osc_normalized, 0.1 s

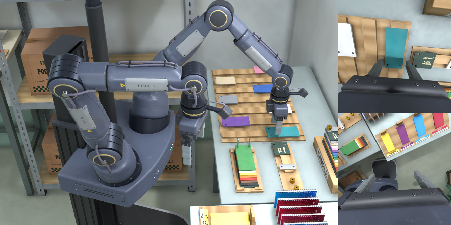R 358 -226 313, 0 0 -100, 0 -100 0, 110. L 525 281 34, -1 0 -100, 34 -94 0, 64. Base. Camera 651 -1148 1170, -29 74 -61, 94 34 -4

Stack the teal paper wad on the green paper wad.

[0.000, 0.000, 0.000, 0.000, 0.000, 0.000, -1.00, 0.003, 0.004, -0.018, 0.003, -0.005, 0.007, -0.16, 0.000, 0.000, 0.000]
